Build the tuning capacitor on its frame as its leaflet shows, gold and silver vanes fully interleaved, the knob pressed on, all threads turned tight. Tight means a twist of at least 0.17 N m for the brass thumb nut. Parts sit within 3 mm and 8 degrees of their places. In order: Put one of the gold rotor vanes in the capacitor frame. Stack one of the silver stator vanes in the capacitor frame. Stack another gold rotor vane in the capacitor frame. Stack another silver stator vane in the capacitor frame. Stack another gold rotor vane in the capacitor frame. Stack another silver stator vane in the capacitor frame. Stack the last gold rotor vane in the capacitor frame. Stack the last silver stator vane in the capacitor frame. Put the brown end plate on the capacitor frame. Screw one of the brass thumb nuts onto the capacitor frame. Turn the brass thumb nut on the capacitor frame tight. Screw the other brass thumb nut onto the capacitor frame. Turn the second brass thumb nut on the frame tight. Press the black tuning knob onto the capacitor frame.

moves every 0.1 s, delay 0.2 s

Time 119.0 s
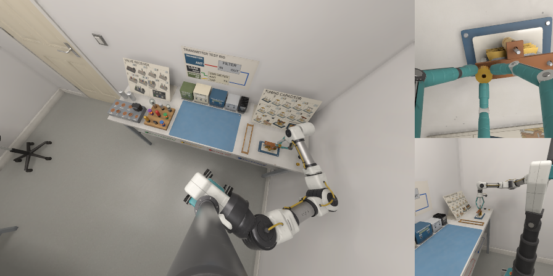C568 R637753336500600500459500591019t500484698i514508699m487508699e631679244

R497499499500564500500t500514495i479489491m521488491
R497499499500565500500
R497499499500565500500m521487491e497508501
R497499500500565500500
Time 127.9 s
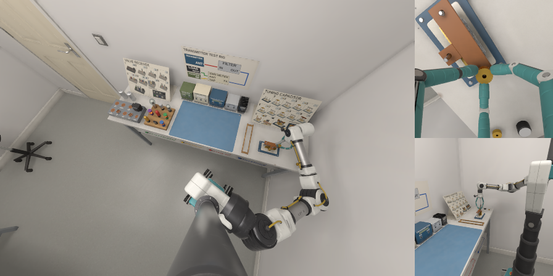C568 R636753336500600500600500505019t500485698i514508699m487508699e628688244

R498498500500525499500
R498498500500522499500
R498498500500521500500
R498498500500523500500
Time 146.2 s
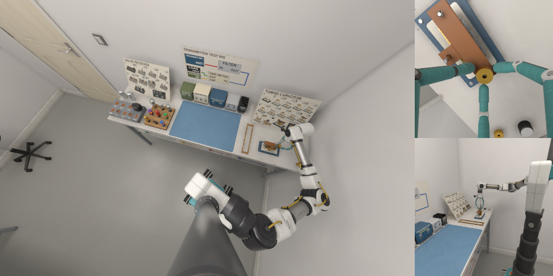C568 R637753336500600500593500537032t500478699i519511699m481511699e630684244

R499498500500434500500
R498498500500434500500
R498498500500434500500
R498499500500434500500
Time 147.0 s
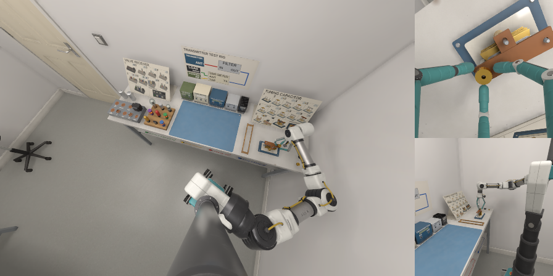C568 R637753336500600500457500590032t500477700i519511699m481511699e632677244

R499499500500434500500
R499499500500434500500e502491501
R499499500500434500500
R498498499500434500500
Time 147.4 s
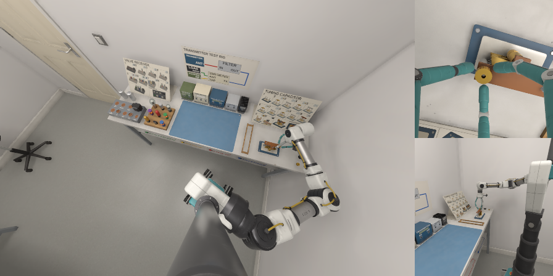C568 R637753336500600500405500530032t500477700i519511699m481511699e633675244

R498498499500434500500
R498498500500434500500
R499498500500434500500e502492501
R498499500500434500500
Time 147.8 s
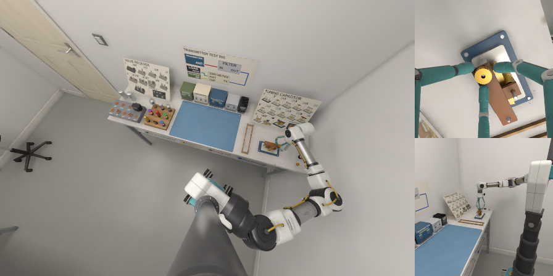C568 R637754336500600500413500451032t500477700i519511699m481511699e633673244

R499499500500438500500
R498499500501457500500
R499498500
hold
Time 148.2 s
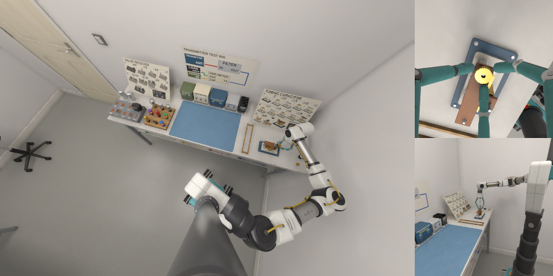C568 R637753336500600499473499404032t500477700i519511699m481511699e634670245

R499499499500499500500
R498499500
hold
Rt500503500i498499500m502499500
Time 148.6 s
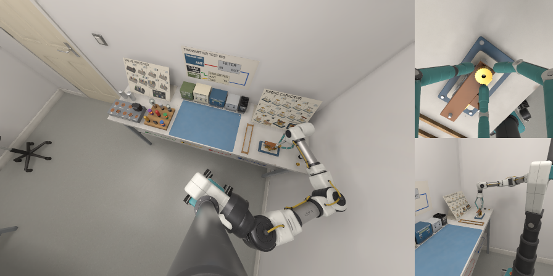C568 R637753336500600500484500401032t500477700i519511699m481511699e634670244

R499498500500502499500t500506500i496498500m504498500
R499498499500503499500i496498500
R498499499500504500500t500506500i496498500m504498500
R498499499500504500500t500501499i496498500m504498500
R498499500500506500500t500501499i501500500m504498500
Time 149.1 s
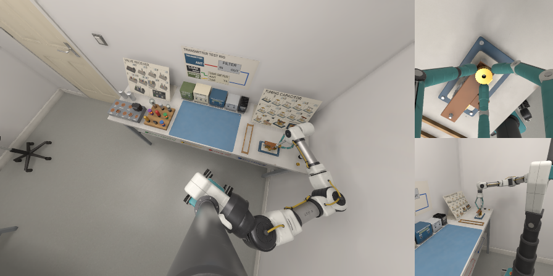C568 R637753336500600500481500402023t500482700i516509699m484509699e634670244

R499499500500510500500t500509497i492495497m507495497
R499499500500526500500t500517495i483491493m515490493
R499499499500544500500i482491493m515490493e499503500
R498498499500556500500
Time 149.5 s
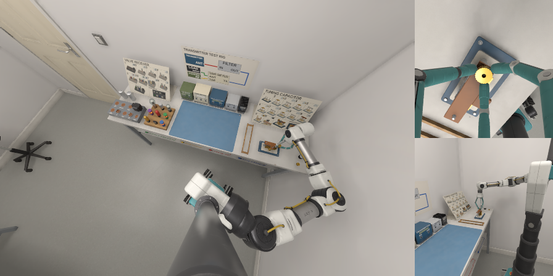C568 R637753336500600500472500404021t500484699i515508699m486509699e634671244

R498498499500561500500i483490493
R498499499500562500500i482490493m516489493
R498498499499562500500t500517494i480489492m518488492e499504500
R497498499499562500500t500519493i478488491m521487491
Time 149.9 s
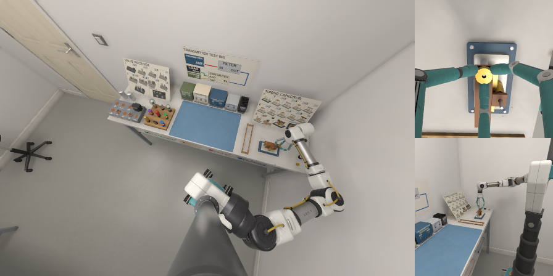C568 R637754336500600500418500443019t500484699i514508699m486508699e633673244

R497498499500562500500t500520493i477487490m523486490
R497498499500562500500
R497498499500561500500
R497498500500561500500
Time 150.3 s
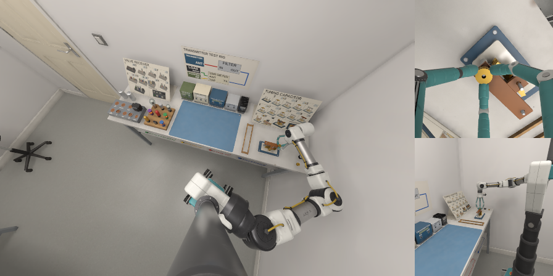C568 R636753336500600500401500517019t500485699i513508699m486508699e633675243

R497498500500562500500e498506501
R497498500500562500500
R497498500500562500500
R497498500500562500500
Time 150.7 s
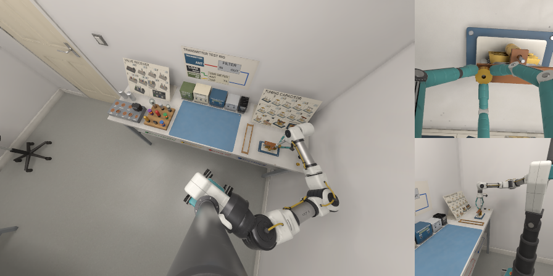C568 R636754336500600500441500580019t500485699i513508699m486508699e632677244

R497498500500562500500i479486491m524487490e498507501
R498498501500562500500
R498498501500562500500
R498498501500562500500
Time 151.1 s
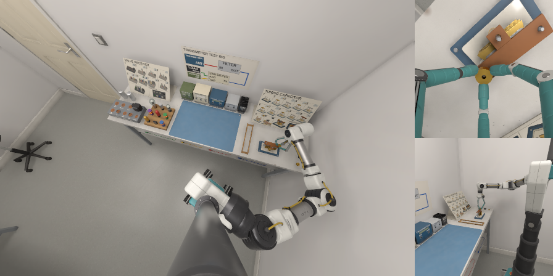C568 R636753336500600500513500599019t500485699i513508699m486508699e631680244

R498498501500560500500e496509501
R498498501500556500500i477487490m522485489
R498498501500548500500
R498498501500534500500
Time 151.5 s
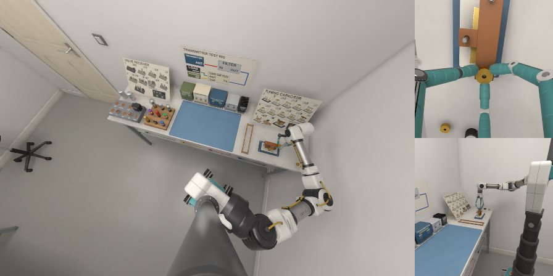C568 R636753336500600500578500563019t500485699i514507699m487510699e629683245

R498498500500521499500i476491490m520480489
R498498500500513499500i475494490m519478489
R498498500501510500500i474495491m518477490
R498498500501510500500i474496491m517476490e501499499
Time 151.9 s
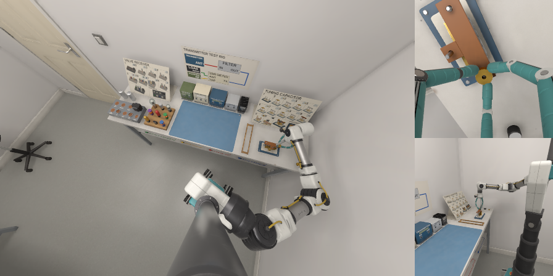C568 R636754336500600500596500527019t500485699i515504699m489513699e629685245

R499498500500509500500
Rt500518494m518475489
R498498499500503500500
R498498499
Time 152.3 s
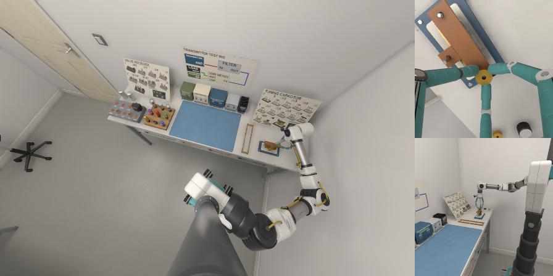C568 R636754337500600500599500516019t500485699i513506699m487511699e629685245

Rm522480489
Rt500517494i476491490m526485489
hold
Ri476490490m526486489
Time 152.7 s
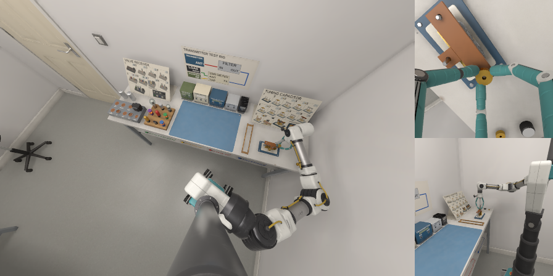C568 R636754336499600500599500515019t500486699i512509699m483505699e629685244

R500498499
Ri477489490m526487489
Rm527487488
hold
Ri477488490m527488489
hold
Rm527489489
R500498499500507499500
R500498499500519499500i477488490m528490489
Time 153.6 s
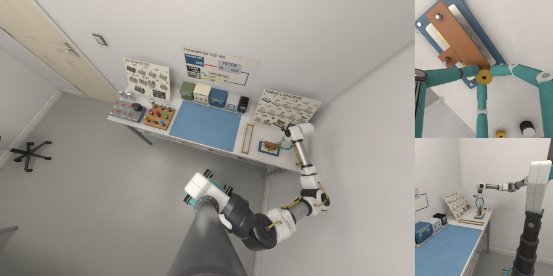C568 R637754336499600500599501514019t500486699i512509699m484506699e629685244

R500498499500530500500
R500498499500536500500
R500498500500537500500i474491489m525486489
R500498500500537499500i472494489m522484489e498504502
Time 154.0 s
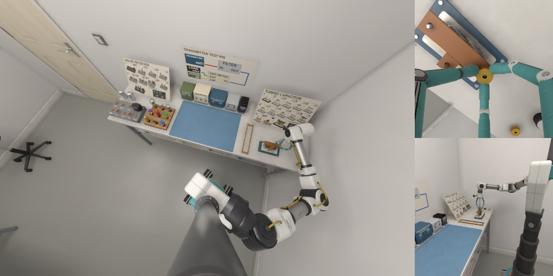C568 R637754336499600500599501484019t500486699i516505699m488510699e629687244

R501498501500538499500t500517494i470496489m521482489
R501498500500538499500
R501498500500538500500i469497489m520481489
R501498500500538500500
